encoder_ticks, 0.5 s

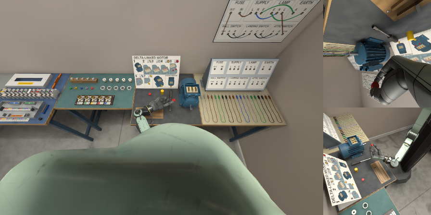R joints -44 6 73 -97 -86 -35, 541 85 205, 29 -81 51, 86 -1 -52, 7, tips 21 37 148, 22 73 150, 8 54 76, -14 52 67. Torso joints 752. Base. Camera 92 21 914, 46 15 -88, 31 -95 0
1551,2121,2874,950,1070,1653,7,21,37,148,22,73,150,8,54,76,-14,52,67,752,0,0,2048

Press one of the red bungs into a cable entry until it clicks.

1594,2079,2860,871,1121,1486,0,26,78,129,29,33,129,8,54,76,-14,52,67,752,0,0,2048
